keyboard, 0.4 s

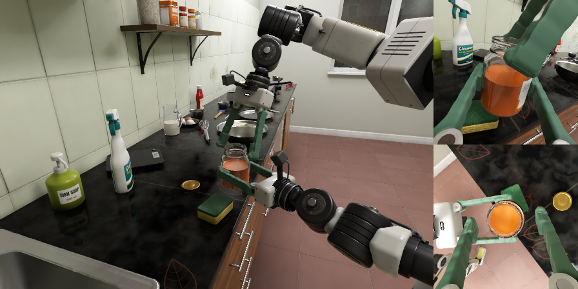R 50 255 615, -31 91 -27, -66 0 75, 102. L 44 314 614, -63 0 78, 78 0 63, 71. Camera 449, 0 37 93, 100 1 0

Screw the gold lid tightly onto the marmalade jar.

R> a36 r44 w37 i4 q11 l4 L> x9
